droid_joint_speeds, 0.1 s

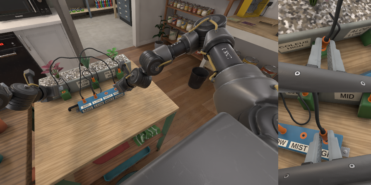R joints 99 42 -117 124 -31 -46 -53, 581 -170 76, 72 31 -63, 41 -91 2, 13. L joints 102 26 -121 99 -24 -29 -52, 692 104 92, 70 -35 -62, -44 -90 2, 12. Torso joints 637. Base. Camera 119 -40 530, 57 -34 -75, -52 -86 0

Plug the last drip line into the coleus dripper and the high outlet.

[0.00, -0.02, 0.00, -0.02, -0.01, 0.02, 0.01, 1.00, 0.01, 0.00, -0.02, -0.05, 0.02, 0.06, -0.01, 1.00, -0.003, 0.000, 0.000, 0.00]
